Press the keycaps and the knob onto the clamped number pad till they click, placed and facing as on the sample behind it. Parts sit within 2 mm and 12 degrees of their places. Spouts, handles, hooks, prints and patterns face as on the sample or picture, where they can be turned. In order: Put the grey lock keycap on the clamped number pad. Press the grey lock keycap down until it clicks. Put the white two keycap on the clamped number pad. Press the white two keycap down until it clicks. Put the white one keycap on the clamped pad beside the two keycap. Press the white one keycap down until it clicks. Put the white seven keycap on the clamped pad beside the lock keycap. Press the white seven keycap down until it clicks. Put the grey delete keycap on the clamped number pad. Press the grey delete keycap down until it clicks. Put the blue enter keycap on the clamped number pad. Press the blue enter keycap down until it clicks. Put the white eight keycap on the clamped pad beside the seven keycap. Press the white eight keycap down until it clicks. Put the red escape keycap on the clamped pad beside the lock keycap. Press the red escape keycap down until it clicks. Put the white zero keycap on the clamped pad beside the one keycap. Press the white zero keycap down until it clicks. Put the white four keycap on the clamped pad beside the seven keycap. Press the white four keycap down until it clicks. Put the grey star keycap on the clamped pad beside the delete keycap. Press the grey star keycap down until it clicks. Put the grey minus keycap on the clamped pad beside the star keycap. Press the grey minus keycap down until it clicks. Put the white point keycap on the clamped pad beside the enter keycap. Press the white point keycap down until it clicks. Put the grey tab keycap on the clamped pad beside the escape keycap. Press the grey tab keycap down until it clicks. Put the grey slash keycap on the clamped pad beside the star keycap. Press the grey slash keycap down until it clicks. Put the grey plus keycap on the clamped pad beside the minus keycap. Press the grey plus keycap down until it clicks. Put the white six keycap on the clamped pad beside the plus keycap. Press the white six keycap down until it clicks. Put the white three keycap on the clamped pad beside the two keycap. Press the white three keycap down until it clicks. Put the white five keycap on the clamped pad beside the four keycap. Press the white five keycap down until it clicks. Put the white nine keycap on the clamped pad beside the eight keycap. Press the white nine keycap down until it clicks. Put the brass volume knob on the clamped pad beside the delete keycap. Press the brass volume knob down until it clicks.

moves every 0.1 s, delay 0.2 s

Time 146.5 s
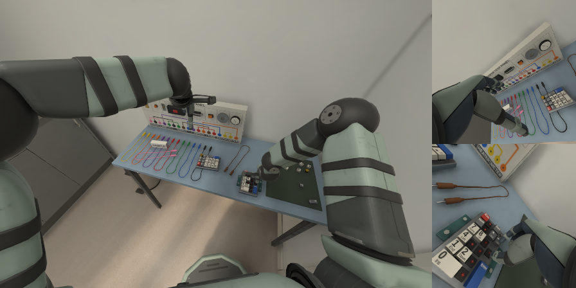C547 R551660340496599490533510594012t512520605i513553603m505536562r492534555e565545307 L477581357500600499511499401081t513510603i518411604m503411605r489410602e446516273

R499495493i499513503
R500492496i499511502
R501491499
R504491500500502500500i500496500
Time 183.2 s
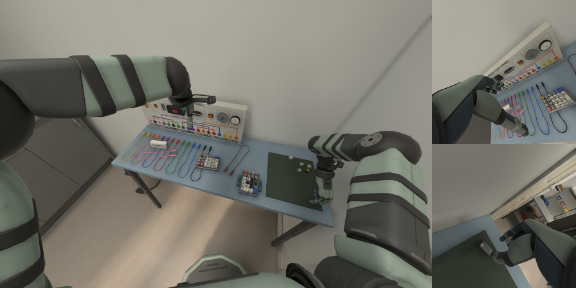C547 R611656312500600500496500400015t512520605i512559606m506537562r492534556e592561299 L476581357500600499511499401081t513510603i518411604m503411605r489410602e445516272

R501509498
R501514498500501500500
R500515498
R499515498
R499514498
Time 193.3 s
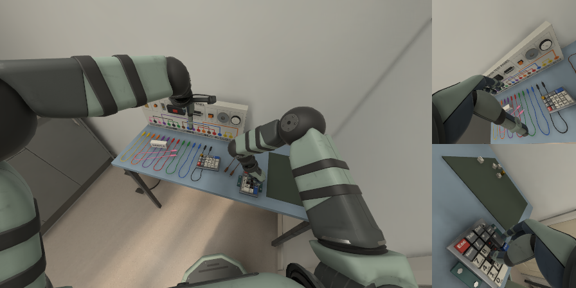C547 R546656336487599504595514471019t512520605i512567607m505537562r492534555e547551310 L477581356500600499511499401081t513510603i518411604m503411605r489410602e446516271

R539497512500479498500i500495499
R550498515500474497500
R556499516500471497500
R558498516501469496500
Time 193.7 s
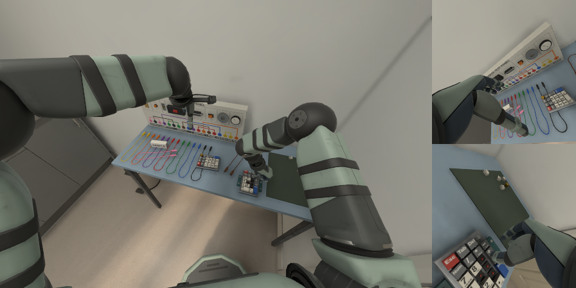C547 R558655340489599501599511492015t512520605i512559606m505537562r492534555e553548309 L477581357500600499511499401081t513510603i518411604m503411605r489410602e446516272

R559498515502468496500
R559499516502468496500
R558501516502469497500
R557502516502470497500
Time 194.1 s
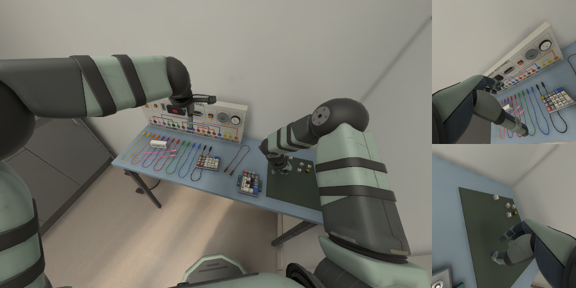C547 R582655346494600498593507535015t512520605i512558605m505537562r492534555e567545305 L477581356500600499511499401081t513510603i518411604m503411605r489410602e445516272

R555504515503471497500
R547505512503474497500
R536505508502480498500
R521503505501487499500
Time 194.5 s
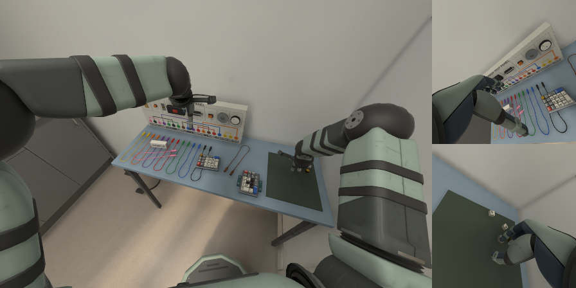C547 R608657353499600499568501573015t512520605i512558605m505537562r492534555e582547300 L476581357500600499511499401081t513510603i518411604m503411605r489410602e445516272

R509501503501493499500
R501499501
hold
hold
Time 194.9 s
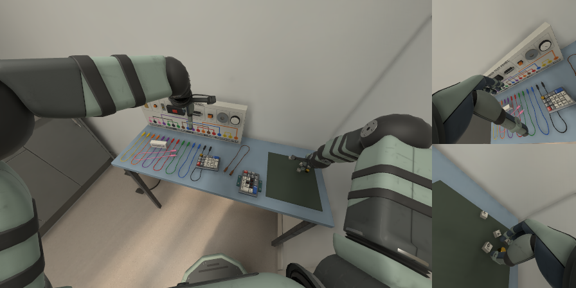C547 R614658355500600500558500581015t512520605i512558605m505537562r492534555e586550299 L476581357500600499511499401081t513510603i518411604m503411605r489410602e445516272

hold
hold
hold
hold
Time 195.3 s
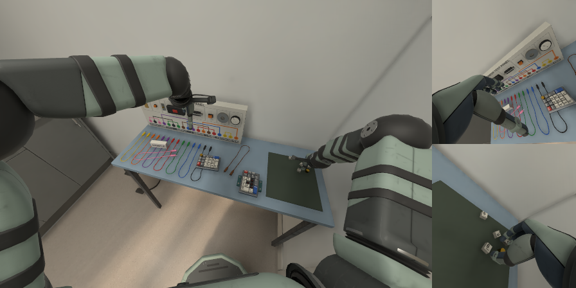C547 R614658355500600500558500581015t512520605i512558605m505537562r492534555e586550299 L476581357500600499511499401081t513510603i518411604m503411605r489410602e445516272

R498499499
hold
hold
hold
R498507500500498500500
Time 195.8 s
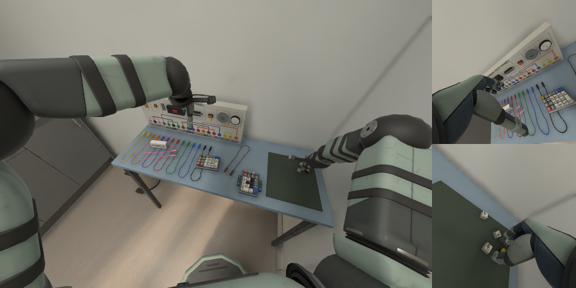C547 R614658355500600500559500581015t512520605i512558605m505537562r492534555e586550299 L476581357500600499511499401081t513510603i518411604m503411605r489410602e445516272

R498514500500497500500
R498517500
R499515500
R499510499
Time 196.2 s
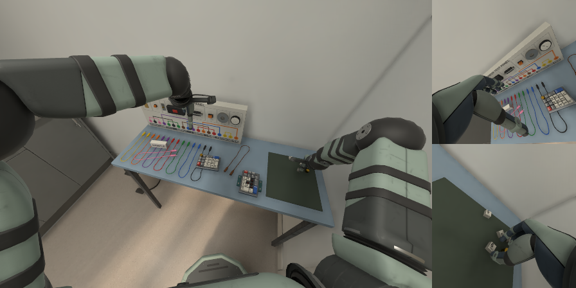C547 R614663355500600500556500583015t512520605i512558605m505537562r492534555e587554301 L476581357500600499511499401081t513510603i518411604m503411605r489410602e445516272

R499505498
R499501499
hold
hold
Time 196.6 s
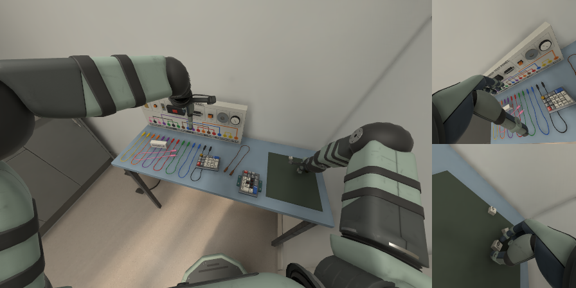C547 R613666355500600500556500583015t512520605i512558605m505537562r492534555e587557301 L476581356500600499511499401081t513510603i518411604m503411605r489410602e445516272

hold
Rt500505500i500496500
Rt500506500i500495500
Rt500506500i500495500
Rt500506500i500494500
Rt500506500i501495500
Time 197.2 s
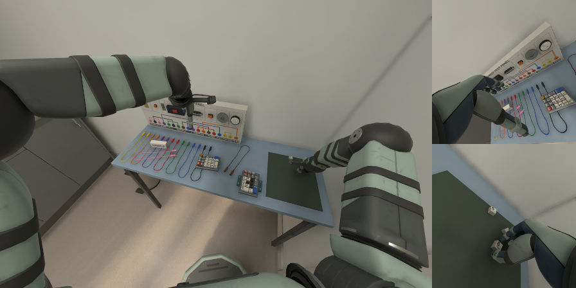C547 R613666356500600500556500583009t512524605i513555605m505537562r492534555e586557302 L476581357500600499511499401081t513510603i518411604m503411605r489410602e445516272

Rt500502499i500498499
Rt501505498i501495498m500500499r500500499
Rm500500497r500500498
R499493499t501507498i501494499
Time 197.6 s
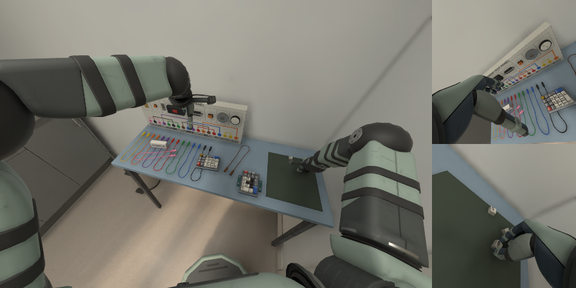C547 R613666356500600500556500583005t512526605i513552605m505537562r492534555e587557302 L476581357500600499511499401081t513510603i518411604m503411605r489410602e445516272

R499482498m500500497r500500498
R498475498
R496476497500499500500
R489481496500498500500t500506499m500500499r500501498
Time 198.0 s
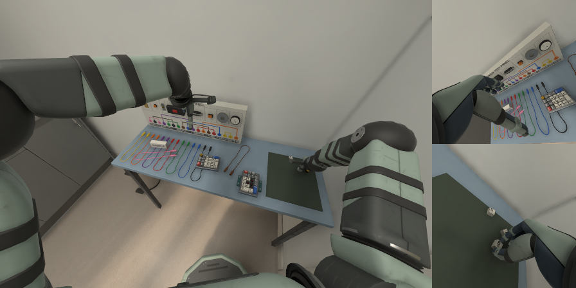C547 R613661355500600500556500583005t513527605i513552606m505537559r492534552e586552300 L476581356500600499511499401081t513510603i518411604m503411605r489410602e445516271

R479486493500497500500
R467491489500496500500
R456494486500495500500
R449497483500494500500
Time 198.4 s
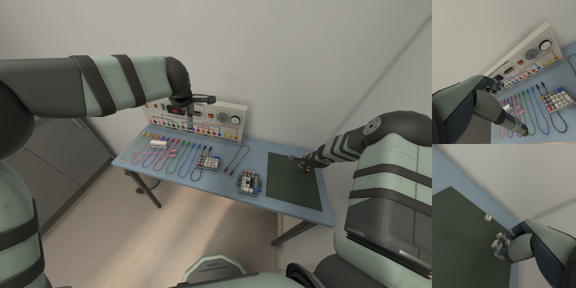C547 R605655353500600500553500585005t512527605i513552606m505537558r492535551e584545298 L476581357500600499511499401081t513510603i518411604m503411605r489410602e445516272

R447499482500494500500
R446499482500494500500
R446499482500493500500
R446499482500493500500
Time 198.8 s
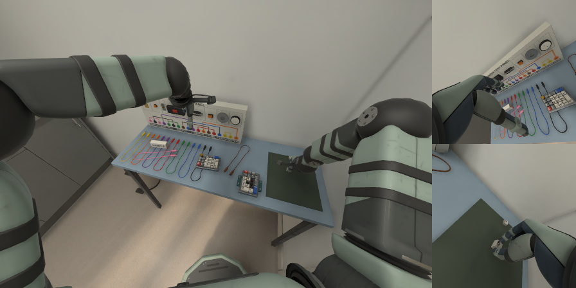C547 R584655347500600500546500589005t512527605i513552606m505537558r492535551e575540300 L476581357500600499511499401081t513510603i518411604m503411605r489410602e445516272

R446500482499493500500
R447501482499494500500
R447503482500494500500e464504508
R452504483500494500500
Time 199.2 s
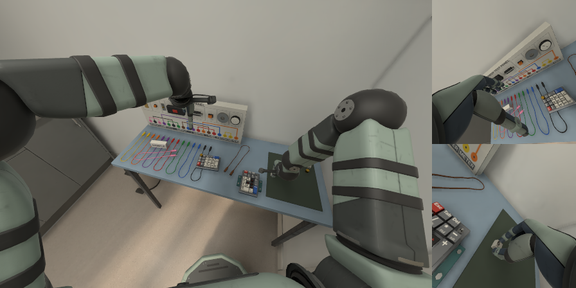C547 R565655341500600500538500593005t512527605i513552606m505537558r492535551e561539303 L476581357500600499511499401081t513510603i518411604m503411605r489410602e445516272

R461504486500495500500
R473503490500497500500
R484501494500498500500
R493500497
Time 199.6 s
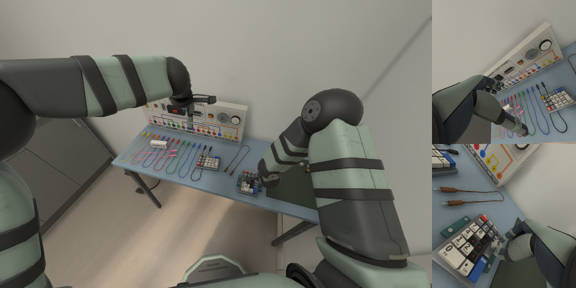C547 R547656335500600500531500595005t512527605i513552606m505537558r492535551e549541305 L477581357500600499511499401081t513510603i518411604m503411605r489410602e446516272

hold
hold
hold
hold
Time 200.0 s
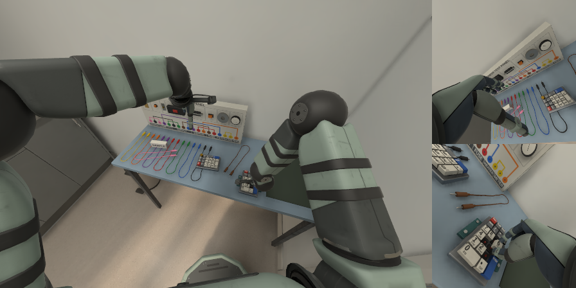C547 R544657334500600500529500596005t512527605i513552606m505537558r492535551e547541306 L477581357500600499511499401081t513510603i518411604m503411605r489410602e446516272

hold
hold
hold
R500499500
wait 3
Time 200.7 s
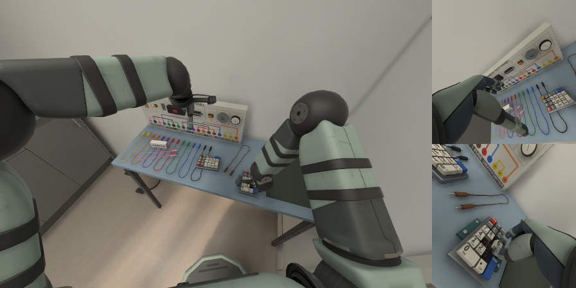C547 R545657335500600500530500596005t512527605i513552606m505537558r492535551e547541306 L477581357500600499511499401081t513510603i518411604m503411605r489410602e446516272

R500504498500501500500t502506498
R500508498500502500500
R500511498500502500500
R500510499
R500507499
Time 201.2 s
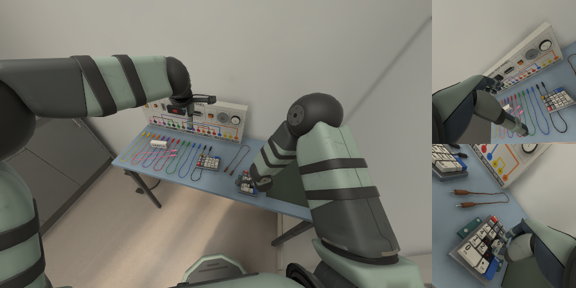C547 R545660334500600500532500595005t514527605i513552606m505537558r492535551e546544307 L477581357500600499511499401081t513510603i518411604m503411605r489410602e446516272

R499503499
hold
hold
Rt500506499
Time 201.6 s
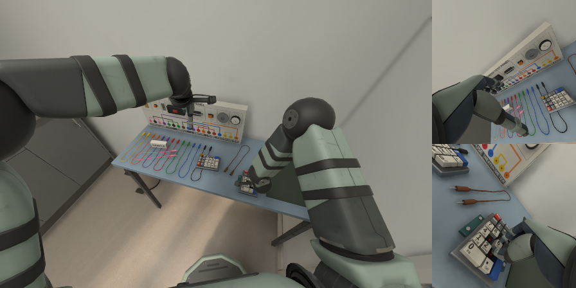C547 R545662334500600500532500595005t514527605i513552606m505537558r492535551e546546308 L477581357500600499511499401081t513510603i518411604m503411605r489410602e446516272

hold
Rt500504499i501495499
R500500499t500502500i500498500
R500501499t500500499i500501500
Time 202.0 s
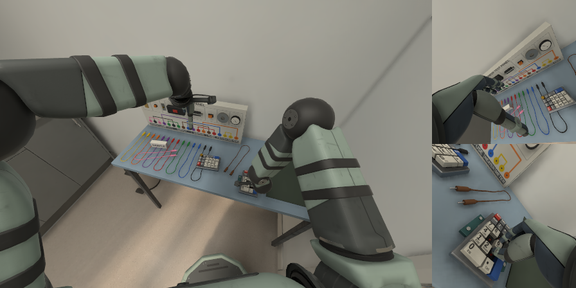C547 R545662334500600500532500595005t513527605i513552606m505537558r492535551e546546308 L477581357500600499511499401081t513510603i518411604m503411605r489410602e446516272

Rt501499500
Ri500501500
Rt501499500i500501500
R500499499t500496500i500503500
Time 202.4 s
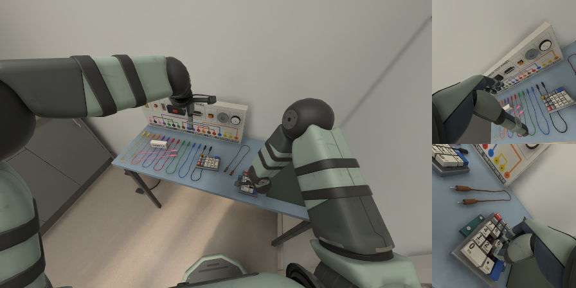C547 R545662334500600500532500595007t514526605i513553606m505537558r492535551e546546308 L477581357500600499511499401081t513510603i518411604m503411605r489410602e446516272

R499496499t499493499i499507499m500500501r500500501
R499494498t499492500i499508499m500499503r500499503
R499492497499500501500t499494500i499506499r500499504
R499491496498500501500t499499500i500501500m500500503
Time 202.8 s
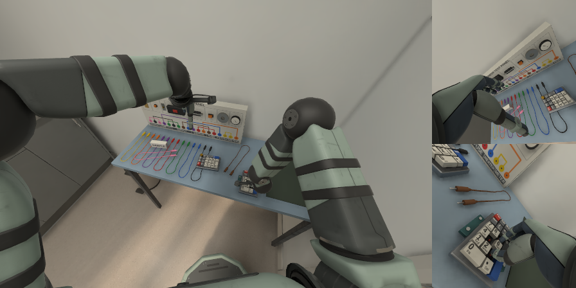C547 R545661334500600500532500595014t513520604i513558605m505537559r492535552e546545307 L477581357500600499511499401081t513510603i518411604m503411605r489410602e446516272

R499491494495500502500t500502500i500498500r500500502
R498494491492500502500t500502500
R498496491492500503500m500500501
R499498492494500502500
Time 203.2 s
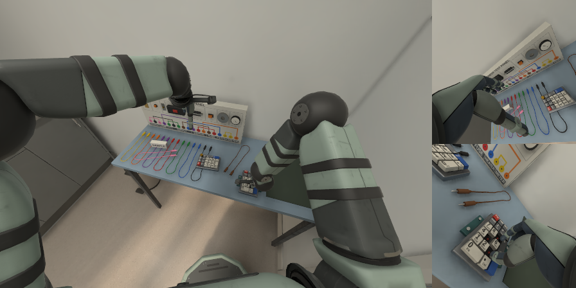C547 R544658332497600491532509594015t513520604i513559605m505536562r492534555e549541305 L477581357500600499511499401081t513510603i518411604m503411605r489410602e446516272

R499499495496500501500
hold
hold
hold
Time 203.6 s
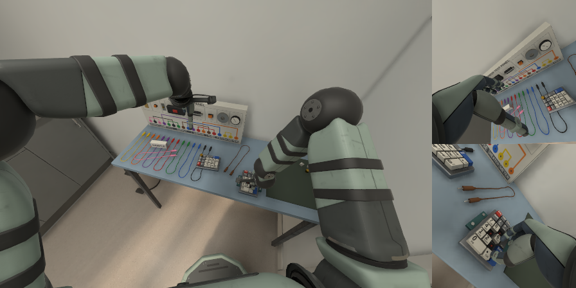C547 R544658330496599486531514594015t513520604i513559605m505536562r492534555e551539305 L477581357500600499511499401081t513510603i518411604m503411605r489410602e446516272

R500502499
R500505499
R500506499
R500506499
R499508498
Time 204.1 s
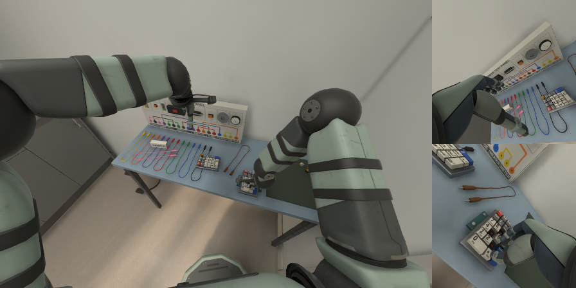C547 R544659330496599487532514594014t513520604i513558605m505536562r492534555e551540305 L477581357500600499511499401081t513510603i518411604m503411605r489410602e446516272

R499511498i500501501
R499513497i500503502
R499514496
R498514495i500507503
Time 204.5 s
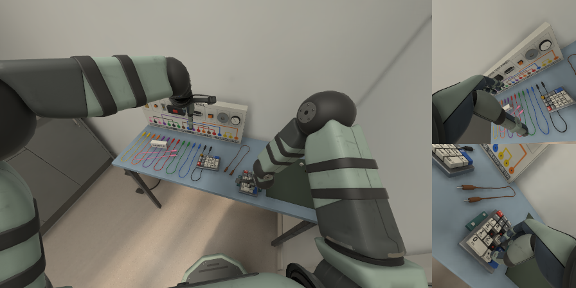C547 R544660332496599489532512594012t513520604i513554603m505536562r492534555e551542307 L477581357500600499511500401081t513510603i518411604m503411605r489410602e446516273

Ri500509503
Ri499512504
Ri499513504
R497512493i499515504
R497504493i499517504
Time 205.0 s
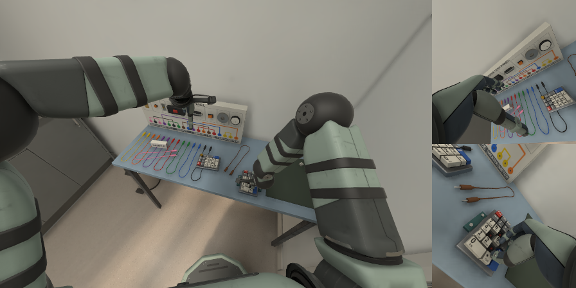C547 R545660333496599490532511594010t513520604i513551603m505536562r492534555e551542308 L476581357500600500511500401081t513510603i518411604m503411605r489410602e446516273

R497496494497500501500i499518503
R499493496i499516502
R501492499
R506492500500501500500i500496499
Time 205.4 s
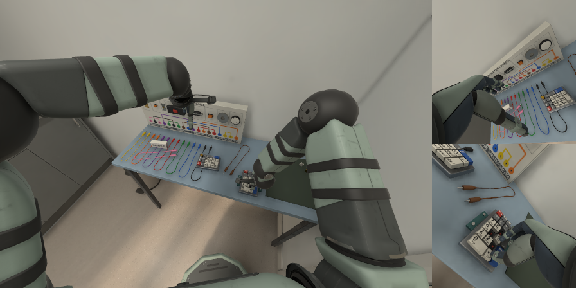C547 R544658330495599487532514594019t513520604i512568607m505536562r492534555e551540305 L477581357500600499511499401081t513510603i518411604m503411605r489410602e446516272

R512492502i501490499
R524494507501502499500i501490498
R536496513501504499500i500494499
R547498517502505499500
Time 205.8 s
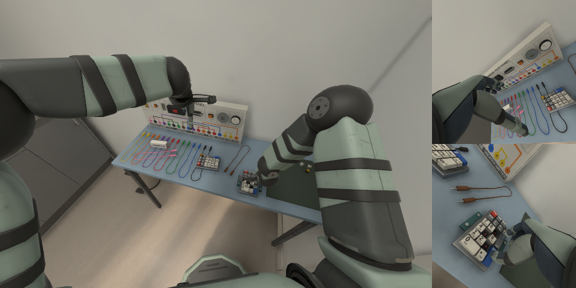C547 R549655332496599488533513593015t513520604i513561606m505536562r492534555e556537304 L477581357500600499511499401081t513510603i518411604m503411605r489410602e446516272

R552499518503505499500
R555499518503505499500
R554499518503506499500
R554499518502506499500
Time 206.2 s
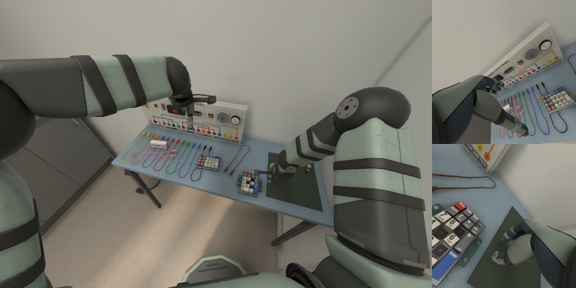C547 R572655340496600492541509591014t513520604i513558605m505536562r492534555e570538301 L476581357500600499511499401081t513510603i518411604m503411605r489410602e445516272

R554499519502505499500
R553498519503505498500
R553499519503506498500
R553500518503506499500
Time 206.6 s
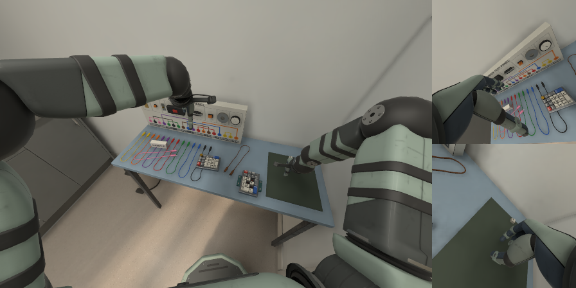C547 R595655348497600495548506587014t513520604i513558605m505536562r492534555e581541298 L476581357500600499511499401081t513510603i518411604m503411605r489410602e445516272

R554500518502506499500
R553502518502505498500
R550504517502505498500
R542505514502504499500
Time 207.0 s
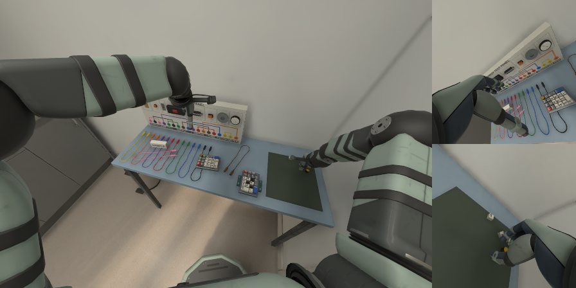C547 R615656355498600497555503584014t513520604i513558605m505536562r492534555e589548297 L476581357500600499511499401081t513510603i518411604m503411605r489410602e445516272

R533504511502504499500
R520502506
R509500502
R502500500
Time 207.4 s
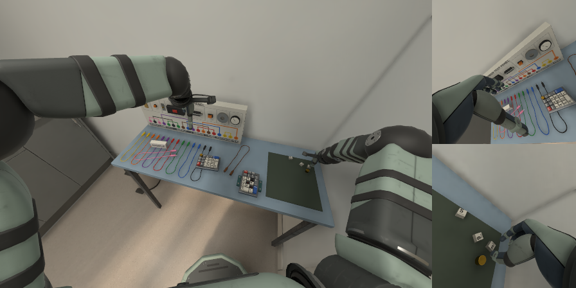C547 R630658360500600499559501581014t513520604i513558605m505536562r492534555e592557297 L476581356500600499511499401081t513510603i518411604m503411605r489410602e445516271

hold
R499499499
hold
R499500499
R498506500
R497513501501499500500
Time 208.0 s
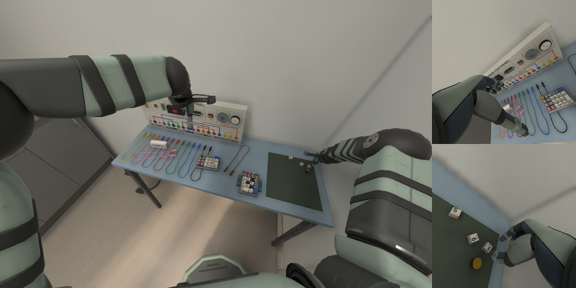C547 R630658360500600500559501581014t513520604i513558605m505536562r492534555e593558298 L476581357500600499511499401081t513510603i518411604m503411605r489410602e445516272

R498516501
R499515499
R499510499
R499505499
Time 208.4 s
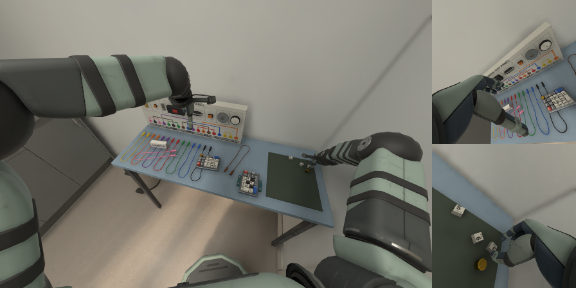C547 R630665361500600500558500581014t513520604i513558605m505536562r492534555e593563299 L476581357500600499511499401081t513510603i518411604m503411605r489410602e445516272

hold
hold
hold
hold
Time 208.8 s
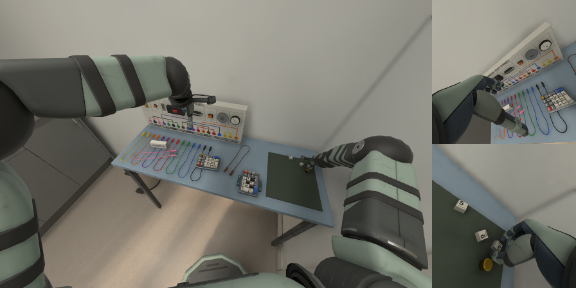C547 R630666361500600500558500582014t513520604i513558605m505536562r492534555e592565299 L476581357500600499511499401081t513510603i518411604m503411605r489410602e445516272

Rt500501500i500498500
Rt500504500i500495500
Ri500495500
Rt499505500i500495500
Rt500504500i501495500
Rt500504500i501494500
Rt500501500i500498500
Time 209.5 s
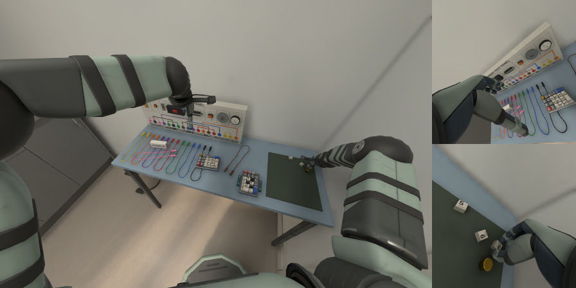C547 R630666361500600500558500581007t513525604i513553606m505536562r492534555e592565299 L476581357500600499511499401081t513510603i518411604m503411605r489410602e445516272

Rt500504499i500495498m500500499r500500499
R499497498m500500498r500500498
R499488498t501507498i501494498m500500497
R499478498500499499500r500500498
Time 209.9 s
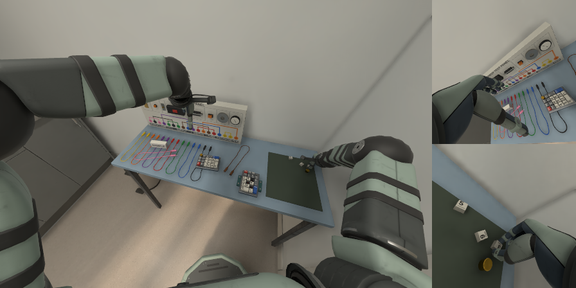C547 R630666361500600500558500582006t512525605i513551605m505536561r492534554e593564299 L476581357500600499511499401081t513510603i518411604m503411605r489410602e445516272

R497475498500497499500m500500497r500500498
R494478497500494500500t500505499
R486483495500485500500
R477488491500475500500
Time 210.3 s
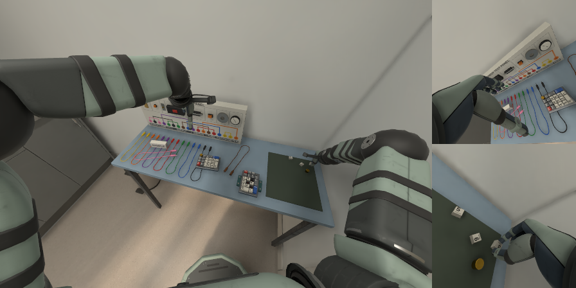C547 R629658361500600500554500584005t513526604i513551605m505537558r492534552e593557297 L476581357500600499511499401081t513510603i518411604m503411605r489410602e445516272

R467492487500464500500e509489489
R460496484500455500500
R456498482500450500500
R454499481500448500500
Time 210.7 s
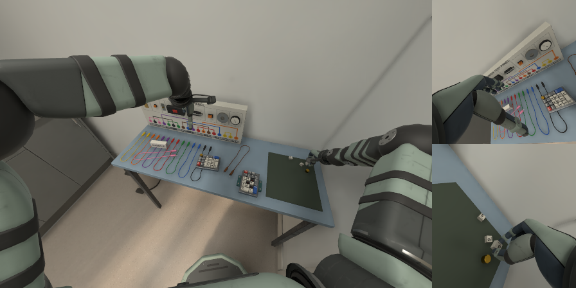C547 R617655357500600500510500600005t512526605i513551605m505537558r492534552e596551293 L476581357500600499511499401081t513510603i518411604m503411605r489410602e445516272

R453499482500448500500
R453499482500448500500
R453499482500447500500
R453500482500447500500
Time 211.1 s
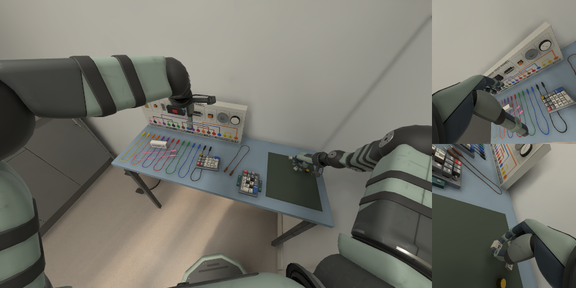C547 R598655350500600500440500580005t512525605i513551605m505537558r492534552e594553295 L476581357500600499511499401081t513510603i518411604m503411605r489410602e445516272

R453500482500447500500
R454499482500448500500
R454499481500449500500
R454500481500449500500
